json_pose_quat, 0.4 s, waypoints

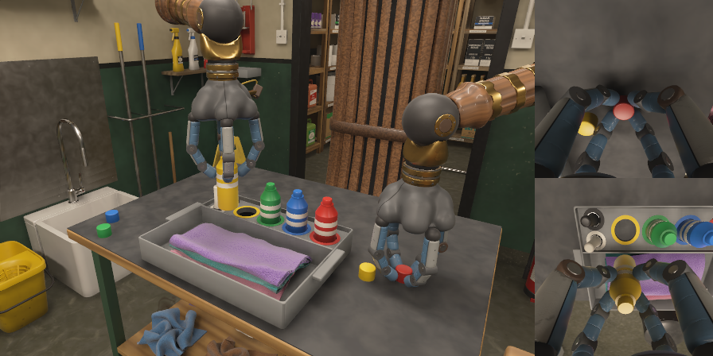R 694 -66 168, 0 0 -100, 71 70 0, 38, tips 0 -27 178, 30 1 179, 0 30 178, -28 0 178. L 620 291 19, 0 0 -100, -70 71 0, 24, tips 0 21 179, 22 0 179, 0 -22 179, -22 0 179. Base. Camera 1231 398 428, -77 -52 -37, -56 83 0
{"right": {"position": [0.694, -0.066, 0.168], "rotation": [0.001, 0.385, 0.923, -0.002], "gripper": 0.038, "thumb": [0.000, -0.027, 0.178], "index": [0.030, 0.001, 0.179], "middle": [0.000, 0.030, 0.178], "ring": [-0.028, 0.000, 0.178]}, "left": {"position": [0.620, 0.291, 0.019], "rotation": [0.002, 0.380, -0.925, 0.002], "gripper": 0.024, "thumb": [0.000, 0.021, 0.179], "index": [0.022, 0.000, 0.179], "middle": [0.000, -0.022, 0.179], "ring": [-0.022, 0.000, 0.179]}, "base": [0.000, 0.000, 0.000]}

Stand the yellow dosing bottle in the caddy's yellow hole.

{"right": {"position": [0.639, -0.064, 0.158], "rotation": [0.000, 0.385, 0.923, 0.001], "gripper": 0.023, "thumb": [0.000, -0.020, 0.175], "index": [0.018, -0.001, 0.174], "middle": [0.000, 0.020, 0.174], "ring": [-0.018, 0.001, 0.174]}, "left": {"position": [0.620, 0.290, 0.020], "gripper": 0.009, "thumb": [0.001, 0.013, 0.175], "index": [0.010, 0.000, 0.173], "middle": [-0.001, -0.011, 0.174], "ring": [-0.013, -0.001, 0.175]}, "base": [0.000, 0.000, 0.001]}
